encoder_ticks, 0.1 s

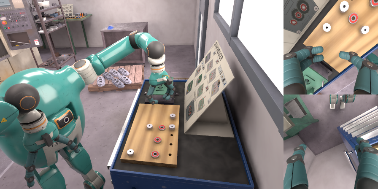R joints 109 68 -55 122 114 -103 -6, 367 -149 1073, 0 0 -100, 0 100 0, 126, tips 0 -75 146, 12 74 147, -12 74 147. L joints 107 96 -72 113 -73 88 -71, 448 333 1042, 11 -5 -99, -39 -92 0, 36, tips 0 28 130, 12 -25 131, -12 -24 131. Torso joints 437. Base. Camera 842 -281 1534, -54 66 -52, 80 59 -8
3290,2819,1423,3439,3342,874,1978,126,0,-75,146,12,74,147,-12,74,147,3266,3144,1227,3329,1215,3050,1238,36,0,28,130,12,-25,131,-12,-24,131,437,0,0,2048

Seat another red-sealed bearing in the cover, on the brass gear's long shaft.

3292,2820,1425,3439,3344,874,1978,126,0,-75,146,12,74,147,-12,74,147,3308,3085,1180,3306,1205,3055,1334,37,0,25,129,12,-25,131,-12,-25,130,437,0,0,2048
